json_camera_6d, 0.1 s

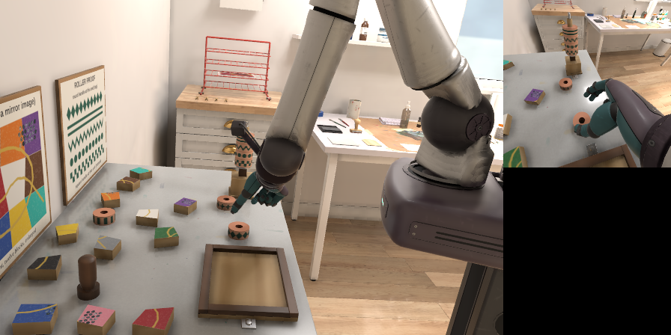R -15 78 909, -54 67 51, 48 -25 84, 62, tips 15 9 125, 24 86 126, 7 85 125, -10 40 66, -22 39 60. Base. Camera 453, 9 -94 -33
{"arm": {"position": [-0.015, 0.078, 0.909], "rotation": [-0.692, -0.696, 0.191, 0.482, -0.248, 0.840], "gripper": 0.062, "thumb": [0.015, 0.009, 0.125], "index": [0.024, 0.086, 0.126], "middle": [0.007, 0.085, 0.125], "ring": [-0.010, 0.040, 0.066], "little": [-0.022, 0.039, 0.060]}, "base": [0.000, 0.000, 0.000]}

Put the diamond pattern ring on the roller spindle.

{"arm": {"position": [-0.017, 0.094, 0.903], "rotation": [-0.693, -0.694, 0.194, 0.481, -0.246, 0.842], "gripper": 0.062, "thumb": [0.015, 0.008, 0.125], "index": [0.024, 0.086, 0.126], "middle": [0.007, 0.085, 0.125], "ring": [-0.010, 0.040, 0.066], "little": [-0.021, 0.039, 0.060]}, "base": [0.000, 0.000, 0.000]}
